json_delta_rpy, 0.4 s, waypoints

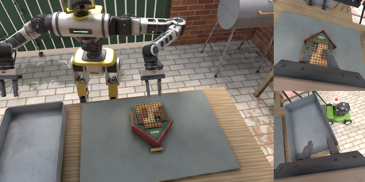R 426 -301 203, 64 3 -77, 5 -100 0, 45. L 395 387 198, 69 13 -72, 18 -98 0, 43. Base. Camera 973 307 916, -64 -1 -77, -3 100 2

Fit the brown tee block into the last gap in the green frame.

{"done": true}
